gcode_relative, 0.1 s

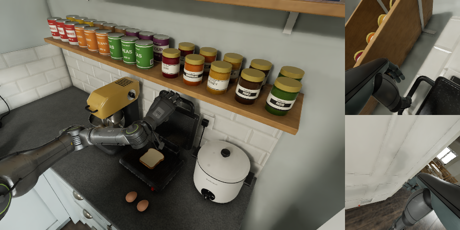R 689 -496 526, 1 0 -100, 100 0 1, 114, tips 18 -13 147, 25 124 148, 5 125 149, -15 125 145, -33 123 122. L 615 675 385, 47 79 -38, -55 -7 -83, 52, tips 18 -21 148, 25 -91 149, 5 -90 149, -15 -92 145, -33 -94 130. Camera 453 -6 865, 18 78 -60, 98 -19 5

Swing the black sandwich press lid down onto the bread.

T2 G91 G1 X2.5 Y5.6 Z-0.6 A-3.7 B-0.8 C1.2 S51.5
